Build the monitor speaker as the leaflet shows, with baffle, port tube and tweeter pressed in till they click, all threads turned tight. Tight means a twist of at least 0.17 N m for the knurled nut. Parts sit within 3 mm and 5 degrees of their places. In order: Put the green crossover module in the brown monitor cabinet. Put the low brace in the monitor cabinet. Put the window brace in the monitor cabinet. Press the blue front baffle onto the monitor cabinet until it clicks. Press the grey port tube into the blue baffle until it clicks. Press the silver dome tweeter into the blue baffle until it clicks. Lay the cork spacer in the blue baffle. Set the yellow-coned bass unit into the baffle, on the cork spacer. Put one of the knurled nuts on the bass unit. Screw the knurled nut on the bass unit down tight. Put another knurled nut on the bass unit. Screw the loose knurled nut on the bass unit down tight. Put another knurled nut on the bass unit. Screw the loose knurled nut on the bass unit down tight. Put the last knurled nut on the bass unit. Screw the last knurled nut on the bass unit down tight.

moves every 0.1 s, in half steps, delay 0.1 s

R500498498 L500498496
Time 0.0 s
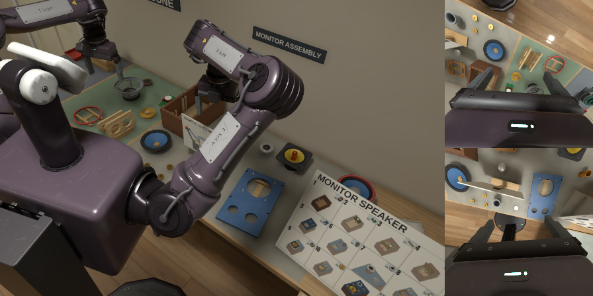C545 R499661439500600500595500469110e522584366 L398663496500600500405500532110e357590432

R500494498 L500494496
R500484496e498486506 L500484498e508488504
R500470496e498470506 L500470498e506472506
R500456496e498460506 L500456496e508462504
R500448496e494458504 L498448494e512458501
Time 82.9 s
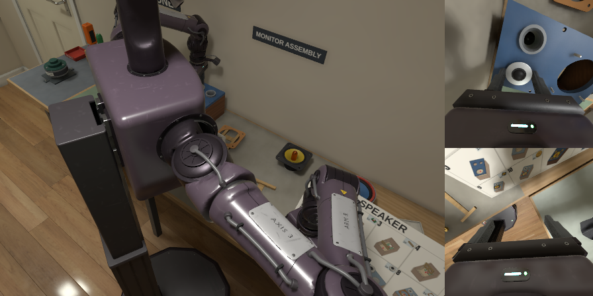C545 R555702349500600500546500411110e539608282 L476715556500600500461500408056e425610515

hold
hold
hold
hold
hold
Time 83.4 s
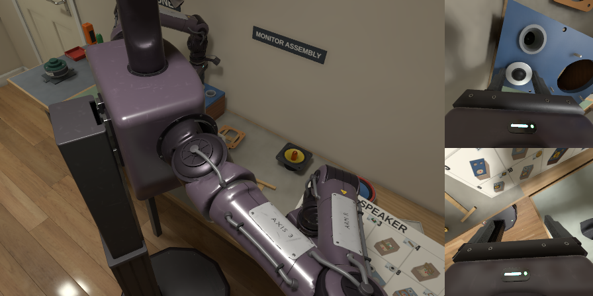C545 R555702349500600500546500411110e539608282 L475715556500600500461500408056e424610515

L498502498
L500508498
L498514498
L498518498
hold
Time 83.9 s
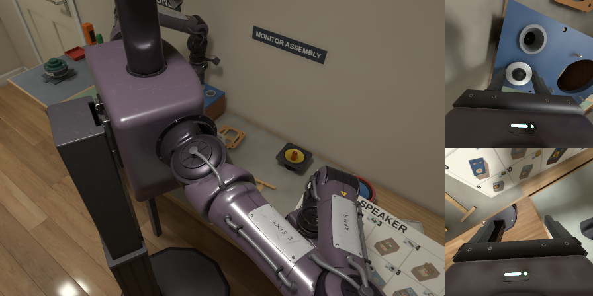C545 R554702349500600500546500411110e539608282 L475715556500600501462501408056e425610515

L498518498
hold
hold
L498508498
L498500498500500500512
L498498498
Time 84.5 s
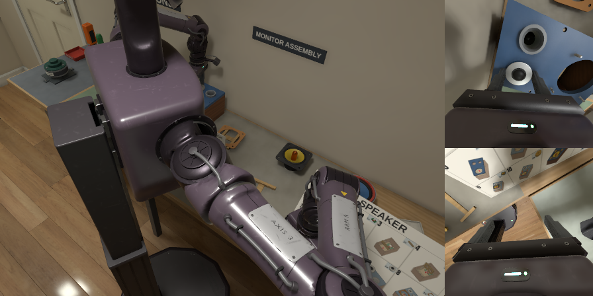C545 R555702349500600500546500411110e539608282 L475716556500600500462500408056e425610515

hold
hold
hold
hold
hold
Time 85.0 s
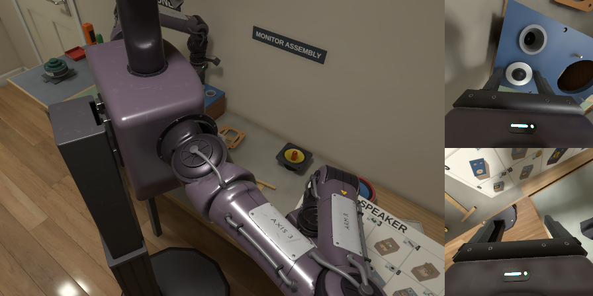C545 R555702349500600500546500411110e539608282 L476716556500600500462500408068e425610515

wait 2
L502474492
L507454480500502500462
L522460447500504500500
L538476414500506500500
L547488394500508500500
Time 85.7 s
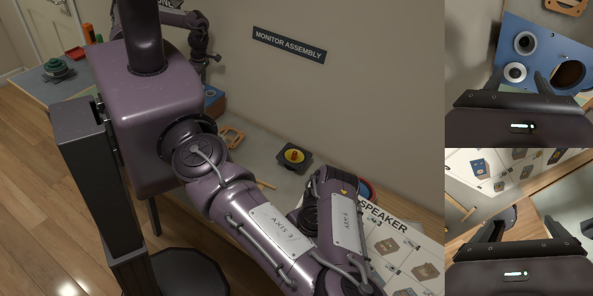C545 R554702350500600500546500411110e539608282 L478709550500600500460500408068e421609514

L553494386498508500500
L555498383498508500500
L553500384500508500500e540492510
L551500384500508500500e553488512
L551504386498508500500e565492511
